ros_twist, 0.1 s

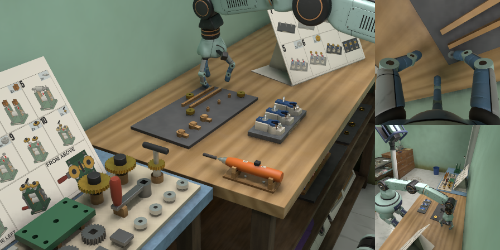R 672 -113 30, 0 -13 -99, 90 43 -6, 72, tips 0 -44 147, 38 22 146, -38 22 147. Base. Camera -14 1125 584, 48 -75 -46, -85 -53 -2

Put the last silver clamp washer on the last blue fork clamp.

twist: {linear: {x: -0.006, y: 0.008, z: 0.051}, angular: {x: 0.00, y: 0.00, z: 0.00}}
gripper: {position: 0.071}
thumb: {thumb_x: 0.000, thumb_y: 0.000, thumb_z: 0.000}
index: {index_x: 0.000, index_y: 0.000, index_z: 0.000}
middle: {middle_x: 0.000, middle_y: 0.000, middle_z: 0.000}
cmd_vel: {linear: {x: 0.000, y: 0.000}, angular: {z: 0.00}}
